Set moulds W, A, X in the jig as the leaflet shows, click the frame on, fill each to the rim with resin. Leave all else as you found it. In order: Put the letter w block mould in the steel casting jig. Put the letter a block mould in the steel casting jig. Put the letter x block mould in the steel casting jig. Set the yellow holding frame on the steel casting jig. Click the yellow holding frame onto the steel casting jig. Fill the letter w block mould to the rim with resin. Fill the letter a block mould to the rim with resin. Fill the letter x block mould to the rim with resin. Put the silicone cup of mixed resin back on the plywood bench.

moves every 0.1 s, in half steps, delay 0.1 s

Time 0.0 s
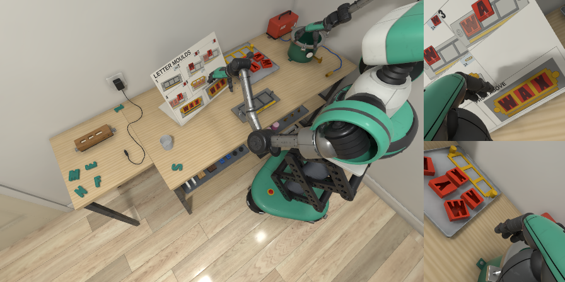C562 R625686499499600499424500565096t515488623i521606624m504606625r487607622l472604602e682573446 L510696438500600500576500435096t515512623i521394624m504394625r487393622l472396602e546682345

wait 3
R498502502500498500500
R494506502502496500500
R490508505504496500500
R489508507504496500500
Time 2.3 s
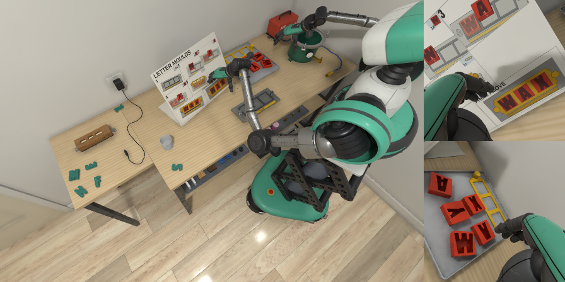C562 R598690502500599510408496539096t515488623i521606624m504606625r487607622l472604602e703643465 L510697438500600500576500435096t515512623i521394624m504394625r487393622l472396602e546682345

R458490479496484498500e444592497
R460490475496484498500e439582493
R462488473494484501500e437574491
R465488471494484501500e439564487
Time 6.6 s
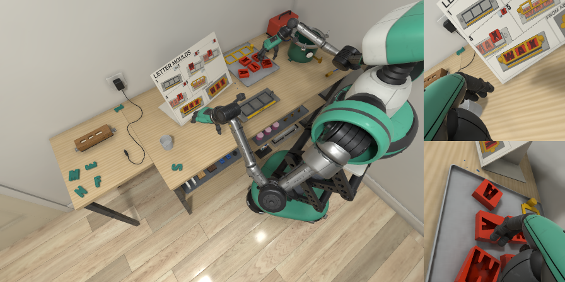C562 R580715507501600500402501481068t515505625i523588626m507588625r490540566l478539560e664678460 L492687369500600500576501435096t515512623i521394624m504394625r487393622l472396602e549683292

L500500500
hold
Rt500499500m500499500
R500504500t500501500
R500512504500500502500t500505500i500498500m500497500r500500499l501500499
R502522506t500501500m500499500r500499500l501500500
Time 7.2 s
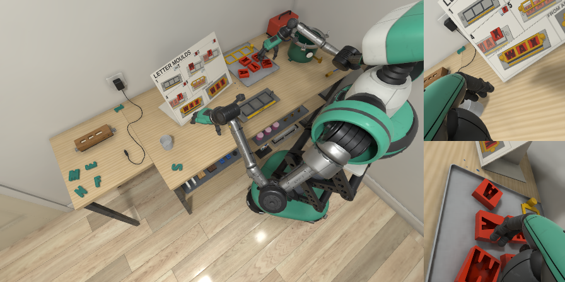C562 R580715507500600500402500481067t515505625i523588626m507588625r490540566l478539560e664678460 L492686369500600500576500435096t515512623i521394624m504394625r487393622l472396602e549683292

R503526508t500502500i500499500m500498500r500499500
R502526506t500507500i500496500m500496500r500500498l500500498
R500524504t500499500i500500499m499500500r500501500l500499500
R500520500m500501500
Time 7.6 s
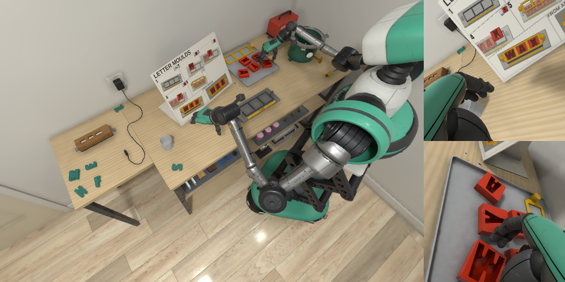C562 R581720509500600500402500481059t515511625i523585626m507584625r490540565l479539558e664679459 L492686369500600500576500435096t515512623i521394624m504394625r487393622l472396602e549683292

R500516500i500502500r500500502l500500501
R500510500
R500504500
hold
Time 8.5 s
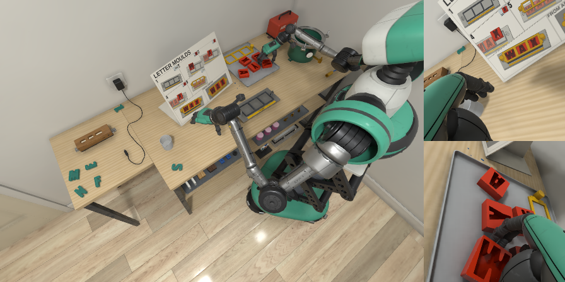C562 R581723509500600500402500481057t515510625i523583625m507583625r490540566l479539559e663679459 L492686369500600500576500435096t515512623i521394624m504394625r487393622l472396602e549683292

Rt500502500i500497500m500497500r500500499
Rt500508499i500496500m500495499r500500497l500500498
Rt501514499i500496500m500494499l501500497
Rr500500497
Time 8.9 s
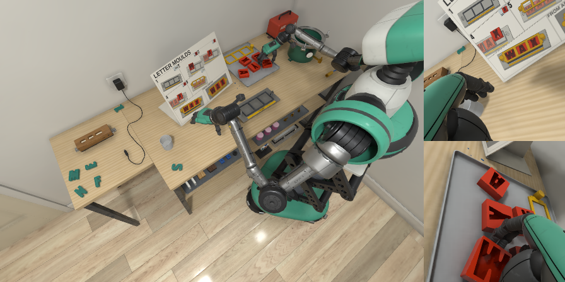C562 R581723509500600500402500481056t515510625i524581626m507581625r490540565l478539558e663679459 L492686369500600500576500435096t515512623i521394624m504394625r487393622l472396602e549683292

Rt501514499i499493500m499492499r500500497l501501497
Ri499492499r500500497
Rm500491499r500500497l500500498
Rm500492498r500500497l500500498
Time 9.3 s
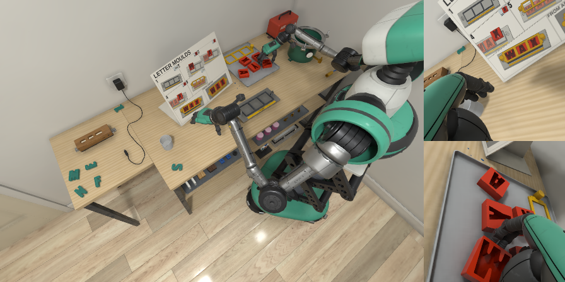C562 R581723509500600500402500481053t515511625i523580626m506580625r490540561l479540555e663679459 L492686369500600500576500435096t515512623i521394624m504394625r487393622l472396602e549683292

hold
Rr500501497l500501498
hold
R500494500
R500472498t500514498m500494499r500501499l500501499
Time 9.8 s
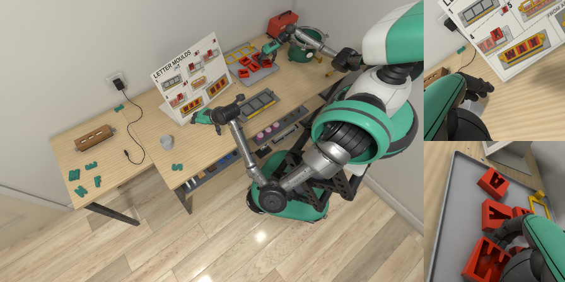C562 R581723509500600500402500481052t515511625i523579625m506579625r490541558l479541552e663679459 L492686369500600500576500435096t515512623i521394624m504394625r487393622l472396602e549683292

R499450492500506500500
R499436466500522500500
R498438434500542500500r499501499
R498456404500558498500e563536457
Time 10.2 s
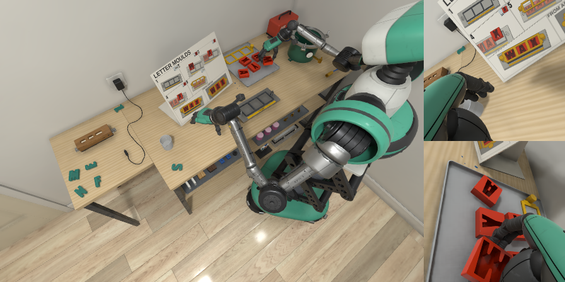C562 R580715506500600500401500487052t515511624i523579625m506579625r490542557l478541551e666679459 L492686369500600500576500435096t515512623i521394624m504394625r487393622l472396602e549683292

R498478386500568498500e554544445
R496490378500572500500e537546437
R496492378500574500500e517546436
R496490378500574500500e493546436
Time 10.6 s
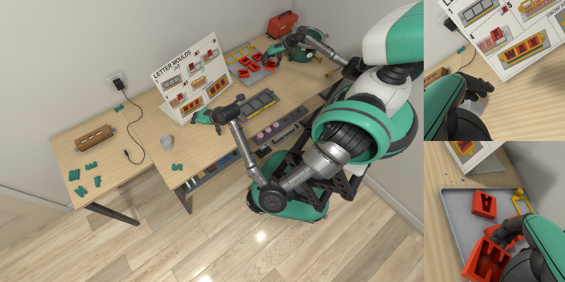C562 R581709485500600500405500531052t515512624i523579625m506579625r490542556l478542551e678687449 L492686369500600500576500435096t515512623i521394624m504394625r487393622l472396602e549683292

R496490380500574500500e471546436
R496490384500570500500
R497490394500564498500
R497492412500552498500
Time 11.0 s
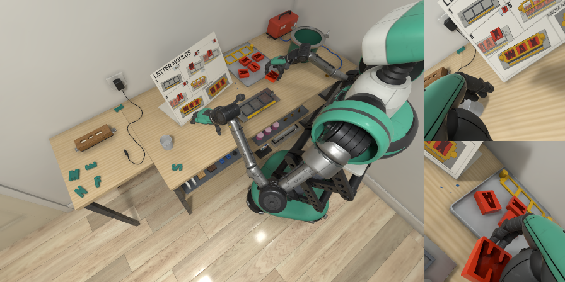C562 R580707461499600500432499573052t515512624i523579625m506579625r490542556l478542551e674696435 L492686369500600500576500435096t515512623i521394624m504394625r487393622l472396602e549683292

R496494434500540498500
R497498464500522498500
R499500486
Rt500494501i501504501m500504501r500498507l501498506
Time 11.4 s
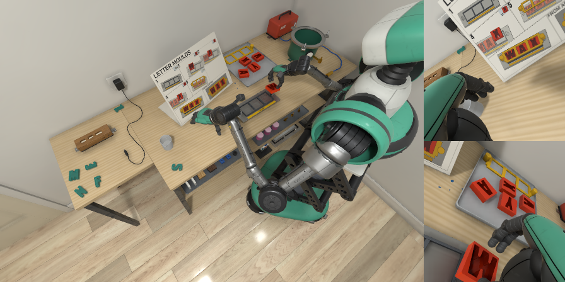C562 R580706448499600500456499590038t515521623i523575625m506574624r490542556l478542551e666700427 L492686368500600500576500435096t515512623i521394624m504394625r487393622l472396602e549683292

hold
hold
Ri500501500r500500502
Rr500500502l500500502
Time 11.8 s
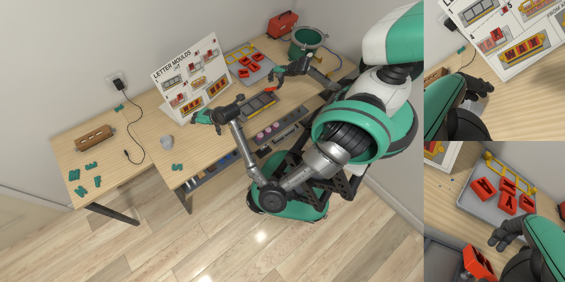C562 R580706447500600500456500590046t515516624i524578626m506578625r490540563l479539557e666700427 L492686369500600500576500435096t515512623i521394624m504394625r487393622l472396602e549683292

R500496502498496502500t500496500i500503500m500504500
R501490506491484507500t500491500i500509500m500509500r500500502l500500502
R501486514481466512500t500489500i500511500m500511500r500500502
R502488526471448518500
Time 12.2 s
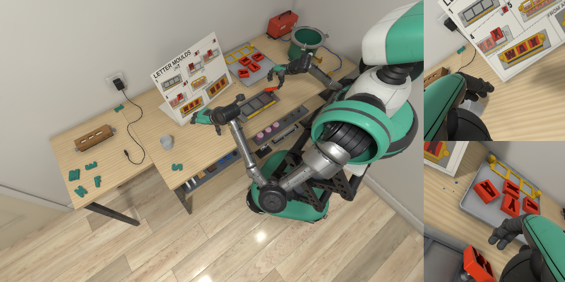C562 R580705448497600496450502586058t515510624i524584626m506584625r490540565l478539559e667700428 L492686368500600500576500435096t515512623i521394624m504394625r487393622l472396602e549683292

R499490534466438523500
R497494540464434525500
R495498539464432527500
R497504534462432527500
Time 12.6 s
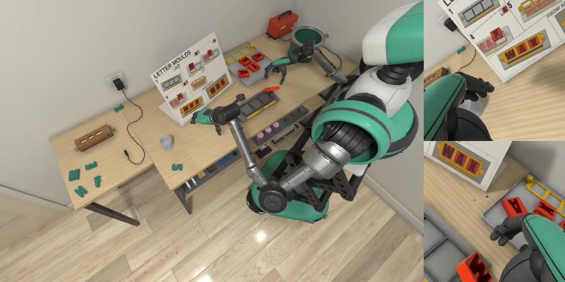C562 R579703454490595471418509556070t515504624i524589626m506590625r490540566l478539560e674698431 L492686369500600500576500435096t515512623i521394624m504394625r487393622l472396602e549683292

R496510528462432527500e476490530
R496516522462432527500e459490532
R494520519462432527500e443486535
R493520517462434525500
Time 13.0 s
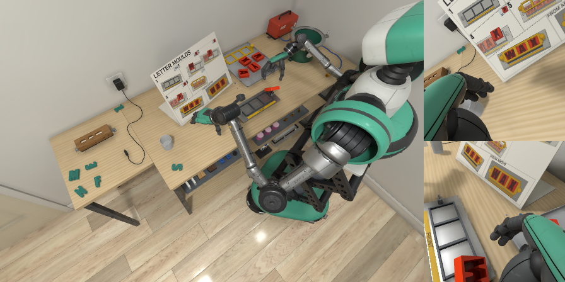C562 R579705458495582443400500509070t515504624i524589626m506590625r490540566l478539560e670696438 L492686369500600500576500435096t515512623i521394624m504394625r487393622l472396602e549683292

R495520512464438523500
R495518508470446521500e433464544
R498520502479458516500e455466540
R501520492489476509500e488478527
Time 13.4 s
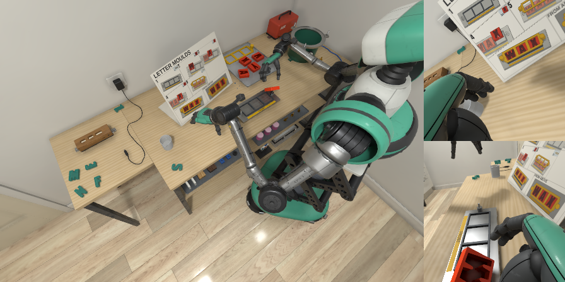C562 R578709459511567427406483470070t515504624i524589626m506590625r490540566l478539560e656690446 L492686369500600500576500435096t515512623i521394624m504394625r487393622l472396602e549683292

R505520486e509492511
Re510498503
R502504496500500500500
hold
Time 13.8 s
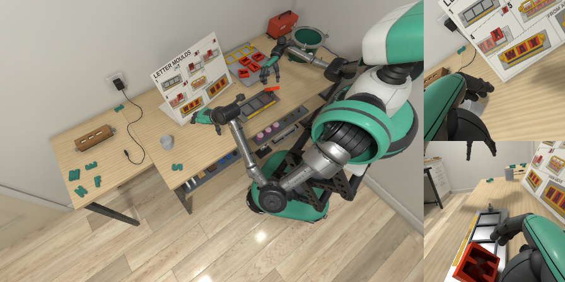C562 R578711457514565426409479464070t515504624i524589626m506590625r490540566l478539560e655687450 L492686369500600500576500435096t515512623i521394624m504394625r487393622l472396602e549683292

hold
R501504494t500501500m500499500
R503510486502500500500t500505500m500498500r500500499
R504516480t500509500i500497500m500496500r500500498l501500498
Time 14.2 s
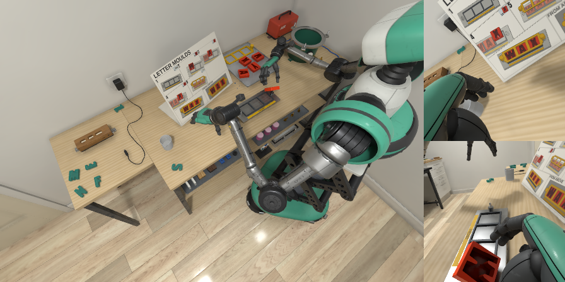C562 R578712457514565425409479464070t515504624i524589626m506589625r490540566l478539560e655687450 L492687369500600500576500435096t515512623i521394624m504394625r487393622l472396602e549683292

R504516478502500500500t499500500i500499500m500499500r501500500l501500500
R502518480502500500500t500497500m500501500r500500501
R502516482r500500501
R503512486
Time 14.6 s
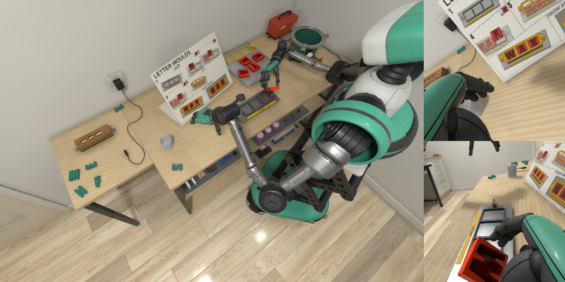C562 R579716452514566427409480464066t515507624i524588626m506588625r490540566l479539559e657690447 L492686369500600500576500435096t515512623i521394624m504394625r487393622l472396602e549683292

R503508490
hold
R500502498
hold
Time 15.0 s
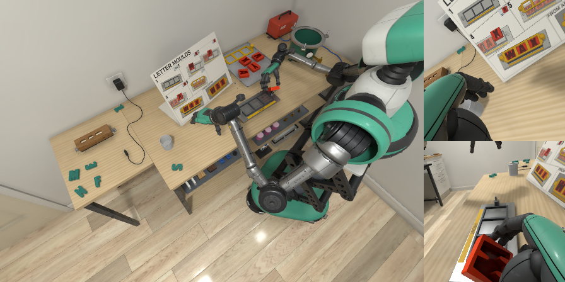C562 R579717451514566427409480464068t515505624i524588626m506589625r490540566l479539559e659691446 L492686369500600500576500435096t515512623i521394624m504394625r487393622l472396602e549683292

Rt500506500i500496500m500494500
Rt500511500i500490500m500489500
Rt500504500i500499500m500499500
Rt500507500i500498500m500498500r500500498l500500499
Rt500511499i500497500m500497499r500500497l500500497
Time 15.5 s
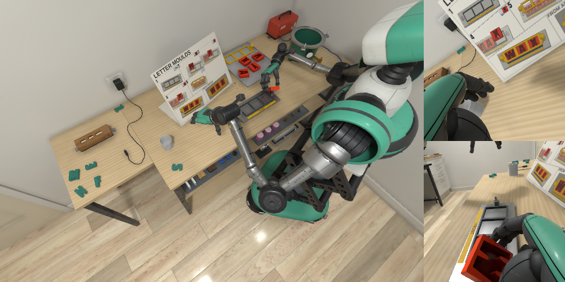C562 R579717451514566427409480464057t515511624i524583626m506583626r490540566l479539559e658691446 L492686369500600500576500435096t515512623i521394624m504394625r487393622l472396602e549683292

Rt501513499i500494500m500493499
Rt501512499i499493500m500492499r500500497
Rt501512499i499493499m500492499r500500497l501500498
Ri499493499m500492499l501501498
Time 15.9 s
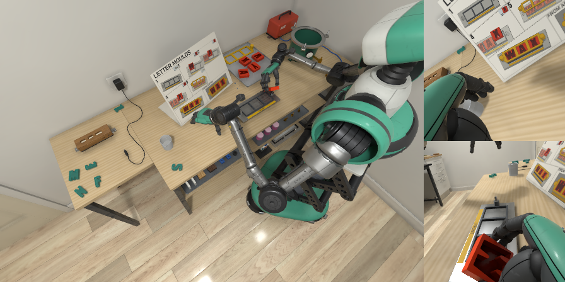C562 R579717451514566427409480464052t515515624i524582626m506582625r490540562l479539557e658691446 L492686369500600500576500435096t515512623i521394624m504394625r487393622l472396602e549683292

Rt501513498r500500497l500501498
Rl500500498
R500498500502500500500m500494499r500501497l500500498
R501486506510498503500
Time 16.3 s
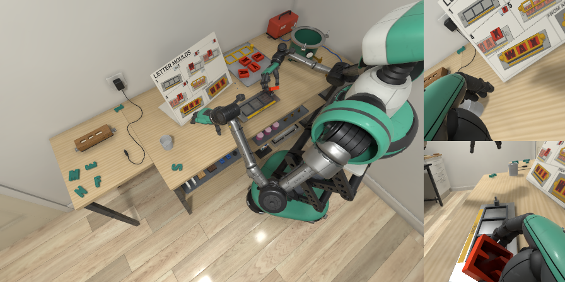C562 R579717451514566427409480464051t515515624i523581625m506581625r490540559l479540554e658691446 L492686369500600500576500435096t515512623i521394624m504394625r487393622l472396602e549683292

R503474512523496506500r500501498l500501498
R512472523537496511500
R522480528547494514500
R531486532553494516500r499501499l500501499
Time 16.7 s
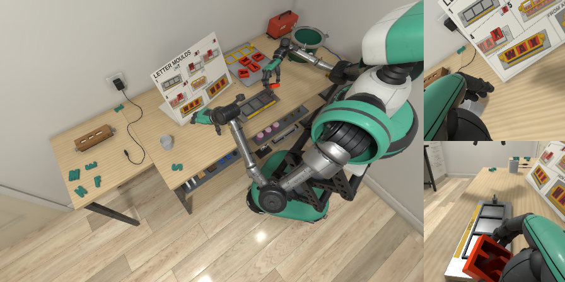C562 R581714454512580441411482458051t515515624i523581625m506581625r490541557l479541552e661690447 L492686369500600500576500435096t515512623i521394624m504394625r487393622l472396602e549683292

R533494531555494515500
R537508533553494514500
R539522531549492512500t500512499r500502499
R537532529541494511500
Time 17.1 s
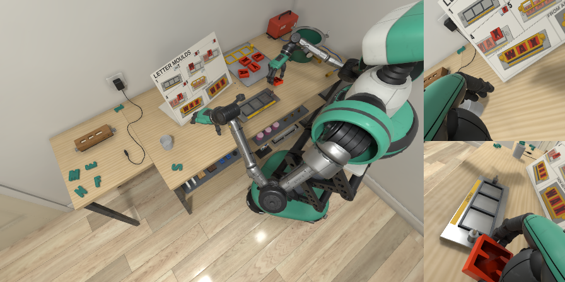C562 R587715462504597475414491449051t515515624i523581625m506581625r490542556l478542551e673688449 L492686369500600500576500435096t515512623i521394624m504394625r487393622l472396602e549683292

R532536523533496509500
R521534514521498506500
R508530505510498503500
R502520502
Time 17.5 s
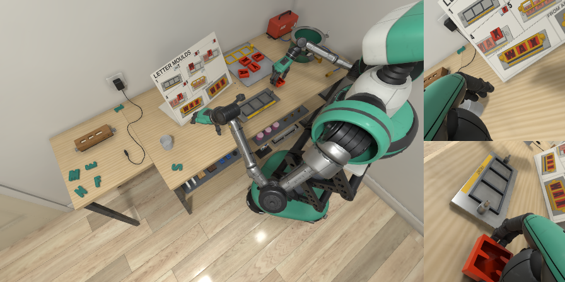C562 R592722467499600495416496446051t515515625i523581625m506581625r490543556l478542551e683687447 L492686369500600500576500435096t515512623i521394624m504394625r487393622l472396602e549683292

R500512500
R500504500
R500504498t500510499i500496500m500495499
Rt500503500i500499500m500498500
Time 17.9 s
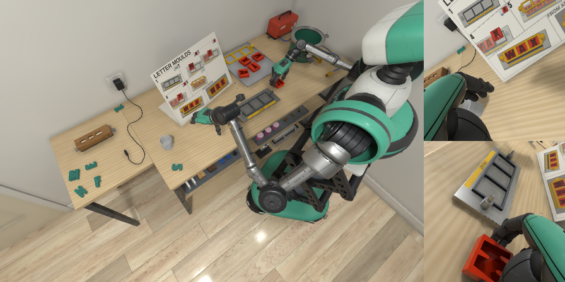C562 R592724467499600496416497446051t515515625i523581625m506581625r490543556l478542551e683688446 L492686369500600500576500435096t515512623i521394624m504394625r487393622l472396602e549683292

R500500500t500499500i500501500m500501500
Rt500499500i500501500m500501500
Rt500499500i500502500m500502500
R500498500t500498500i500502500m500502500
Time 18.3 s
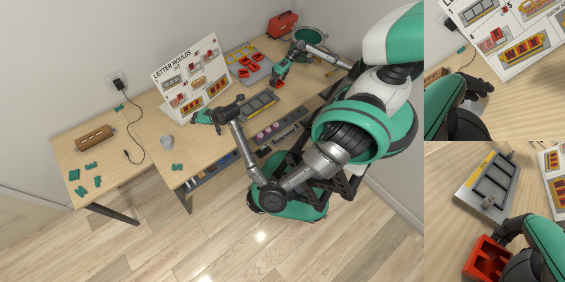C562 R592724467499600496416497446055t515512625i524583625m506583625r490543556l478542551e683688446 L492686369500600500576500435096t515512623i521394624m504394625r487393622l472396602e549683292

Rt500494500i500506500m500506500r500499501l500499501
Rt500491500i500507500m500507500r500499502l500500503
Rt500493500i500505500m500505500r500498506l501498505
Rt500497500i500501500r500499504l500499503
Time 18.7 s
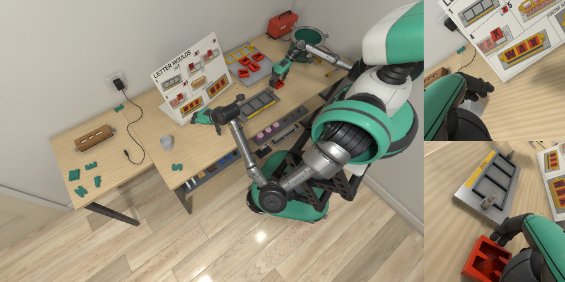C562 R592724467499600496416497446068t515506625i524589626m506589626r490542557l478541553e683688446 L492686369500600500576500435096t515512623i521394624m504394625r487393622l472396602e549683292

Rr500499507l501498505
Rr500499505
Rl501499503
Rl500500502
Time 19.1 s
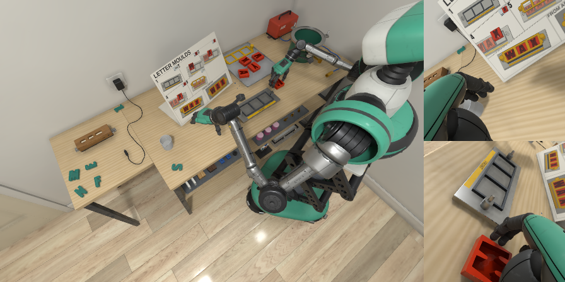C562 R592724467499600496416497446070t515504625i524589626m507590626r490540565l479539558e683688446 L492686369500600500576500435096t515512623i521394624m504394625r487393622l472396602e549683292

Rr500500501l500500501
hold
R500490500m500499500
R500472500500502500500t500505500i500497500m500497500r500500499l500500499
R500464500502522500500t501500500i500499500m500499500r499500500l501500500
R500474498502558498500t500505500i500497500m500497500r500500499l500500499
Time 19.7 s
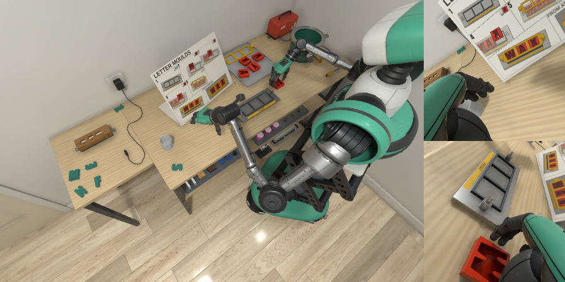C562 R592722467499600496416497446069t515505625i524589626m506589626r490540566l478539559e683687446 L492686369500600500576500435096t515512623i521394624m504394625r487393622l472396602e549683292

R500488498502586498500t500499500i500501500m500501500r500500501l500500501e540520446
R500492496502600498500e531530433
R500494498504602498500m500501500e514534429
R498496498504604498500
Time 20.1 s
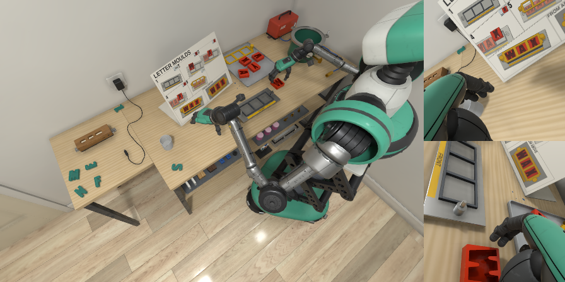C562 R592718467499600497400499494066t515507625i524588626m506588626r490540566l478539560e690690438 L492686369500600500576500435096t515512623i521394624m504394625r487393622l472396602e549683292

R498496498504602498500
R498496498504596496500
R498496498504584496500
R498496498504568498500
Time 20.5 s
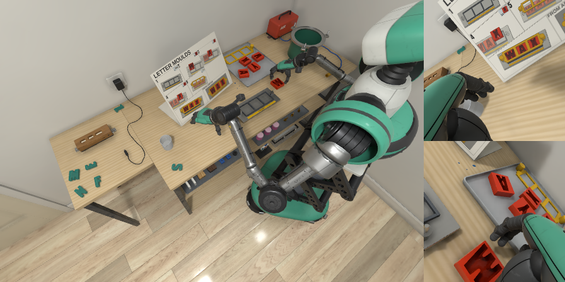C562 R592717467499600499420500560067t515506625i524588626m506588626r490540566l478539560e687698424 L492686369500600500576500435096t515512623i521394624m504394625r487393622l472396602e549683292

R498496498504546498500
R498498498502522498500
hold
hold
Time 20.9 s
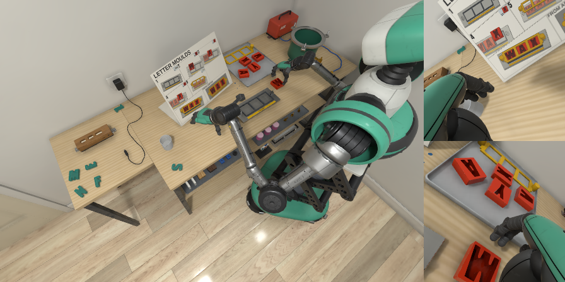C562 R592717467500600500445500584067t515506625i524588626m506588626r490540566l478539560e679701418 L492686369500600500576500435096t515512623i521394624m504394625r487393622l472396602e549683292

hold
R502512500t500501500i500499500m500499500
R504522502t500505500i500497500m500497500r500500498l501500499
R504530502t500501500i500499500m500499500r500500499l501500500
